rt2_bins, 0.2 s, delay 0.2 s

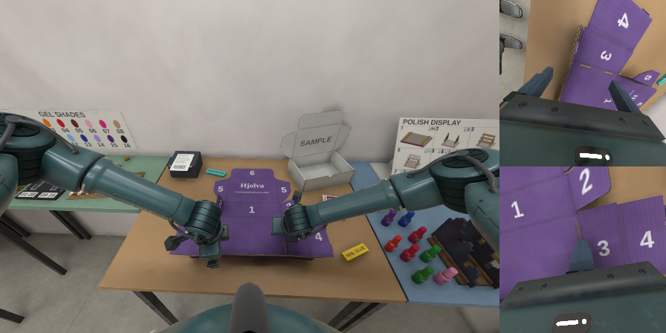R 479 -121 842, 42 -1 -91, -2 -100 0, 0. L 403 100 898, 28 4 -96, 95 13 28, 105. Base. Head 0 40. Camera 114 0 1431, 77 0 -64, 0 -100 0

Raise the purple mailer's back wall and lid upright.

0 144 119 147 134 145 132 145 155 115 119 125 156 112 87 128 128 128 128 128
